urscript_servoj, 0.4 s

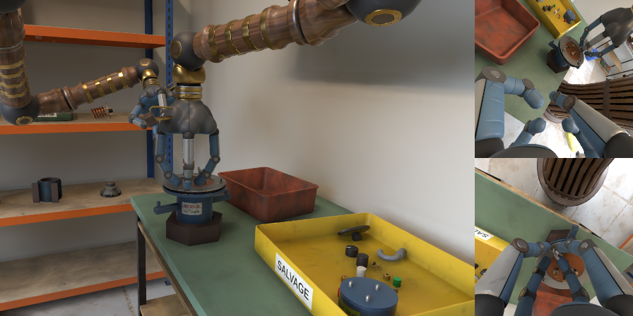R joints 30 86 -109 136 74 -80 44, 405 -32 164, 0 0 -100, 45 89 0, 25, tips 0 -23 179, 23 0 179, 0 22 178, -23 0 179. L joints 87 47 -81 113 101 -99 111, 499 291 219, -11 -76 -65, -10 -64 76, 14, tips 0 0 178, 34 0 132, 0 -34 132, -34 0 132. Torso joints 397. Base. Camera 16 -762 401, 57 79 -22, 82 -58 4
servoj([0.5280, 1.5015, -1.8960, 2.3671, 1.2848, -1.3945, 0.7689]) # right
rq_move(222) # right
set_thumb([0.000, -0.023, 0.179]) # right
set_index([0.023, 0.000, 0.179]) # right
set_middle([0.000, 0.022, 0.178]) # right
set_ring([-0.023, 0.000, 0.179]) # right
servoj([1.5242, 0.8201, -1.4157, 1.9765, 1.7659, -1.7300, 1.9289]) # left
rq_move(236) # left
set_thumb([0.000, 0.000, 0.178]) # left
set_index([0.034, 0.000, 0.132]) # left
set_middle([0.000, -0.034, 0.132]) # left
set_ring([-0.034, 0.000, 0.132]) # left
set_torso([0.397])
set_base([0.000, 0.000, 0.0000])

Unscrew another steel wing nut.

servoj([0.5308, 1.4946, -1.9075, 2.3657, 1.2714, -1.3906, 0.7671]) # right
rq_move(217) # right
set_middle([0.000, 0.025, 0.179]) # right
servoj([1.5228, 0.8206, -1.4152, 1.9763, 1.7660, -1.7297, 1.9299]) # left
rq_move(237) # left
set_thumb([0.000, -0.001, 0.178]) # left
set_ring([-0.034, 0.000, 0.133]) # left
